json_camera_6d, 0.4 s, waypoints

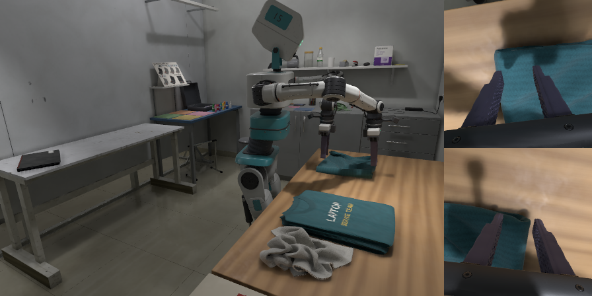R 720 64 1344, 12 97 23, -51 25 -82, 47. L 533 33 1477, 4 96 28, 51 -26 82, 46. Base. Camera 554, -4 -96 -28
{"right": {"position": [0.720, 0.064, 1.344], "rotation": [0.850, 0.019, -0.527, -0.514, 0.255, -0.819], "gripper": 0.047}, "left": {"position": [0.533, 0.033, 1.477], "rotation": [-0.859, -0.111, 0.499, 0.510, -0.263, 0.819], "gripper": 0.046}, "base": [0.000, 0.000, 0.000]}

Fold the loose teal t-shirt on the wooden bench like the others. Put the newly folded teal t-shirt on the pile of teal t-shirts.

{"right": {"position": [0.706, 0.094, 1.352], "rotation": [0.855, 0.051, -0.517, -0.511, 0.258, -0.820], "gripper": 0.047}, "left": {"position": [0.509, 0.067, 1.468], "rotation": [-0.860, -0.108, 0.499, 0.509, -0.257, 0.821], "gripper": 0.046}, "base": [0.000, 0.000, 0.000]}
